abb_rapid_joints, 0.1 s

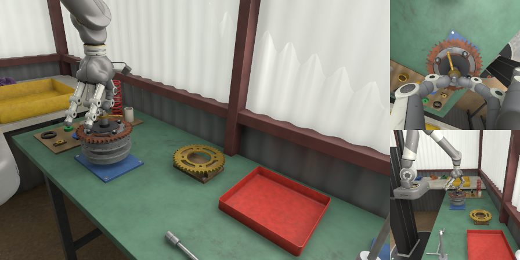R joints -21 10 3 126 -14 51 155, 431 168 929, 0 0 -100, -80 -60 0, 14, tips 0 -21 159, 30 125 157, 0 16 160, -30 125 157. Torso joints 705. Base. Camera 140 -581 1243, 61 66 -44, 75 -66 5
MoveAbsJ [-21.3,10.4,3.4,126.2,-14.3,50.8,155.0], vmax, fine, tool0;
g_MoveTo 14.5;
Set_thumb [0.0,-21.4,158.6];
Set_index [30.3,124.8,156.8];
Set_middle [0.0,16.3,160.2];
Set_ring [-30.3,124.8,156.8];
Set_torso [705.1];
Set_base [0.0,0.0,0.0];

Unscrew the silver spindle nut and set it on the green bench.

g_MoveTo 7.5;
Set_thumb [0.0,-19.9,157.6];
Set_index [30.3,125.0,156.5];
Set_middle [0.0,11.4,160.2];
Set_ring [-30.3,125.0,156.5];
Set_base [0.2,0.0,0.0];
